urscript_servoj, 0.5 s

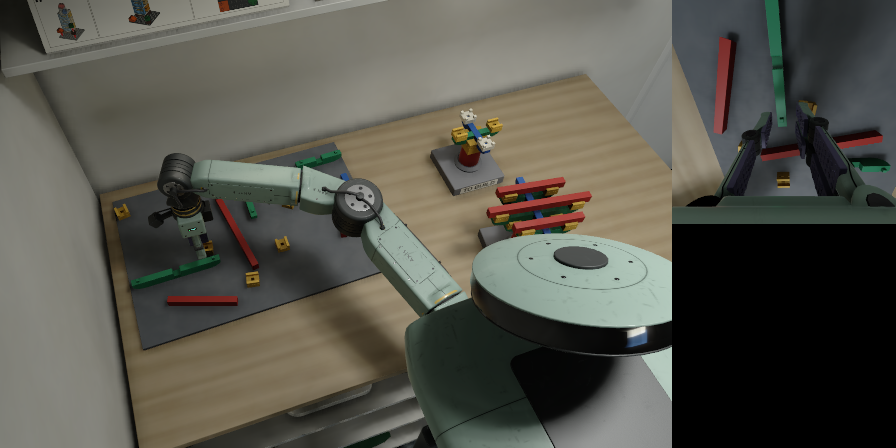R joints -12 101 -91 56 -79 95 -18, 723 432 94, -1 0 -100, 100 -5 -1, 30. Torso joints 613. Base. Camera -95 398 1250, 54 -20 -81, -33 -94 1
servoj([-0.2173, 1.7664, -1.5931, 0.9761, -1.3863, 1.6666, -0.3219])
rq_move(190)
set_torso([0.613])
set_base([0.000, 0.000, 0.0000])

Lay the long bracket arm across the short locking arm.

servoj([-0.3652, 1.7270, -1.6260, 0.8108, -1.4214, 1.6438, -0.4169])
